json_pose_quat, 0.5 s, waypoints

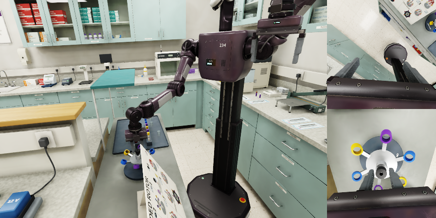R 624 -176 132, 0 0 -100, -84 54 -1, 37. L 421 355 608, 0 0 -100, 0 -100 0, 110. Base. Camera 1098 518 684, -66 -66 -36, -70 72 -5
{"right": {"position": [0.624, -0.176, 0.132], "rotation": [0.000, -0.480, 0.877, -0.003], "gripper": 0.037}, "left": {"position": [0.421, 0.355, 0.608], "rotation": [0.001, 1.000, 0.000, -0.001], "gripper": 0.110}, "base": [0.000, 0.000, 0.000]}

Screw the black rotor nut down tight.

{"right": {"position": [0.625, -0.175, 0.132], "rotation": [-0.001, -0.839, 0.544, 0.001]}, "left": {"position": [0.421, 0.354, 0.608], "rotation": [0.000, 1.000, 0.000, 0.000]}}
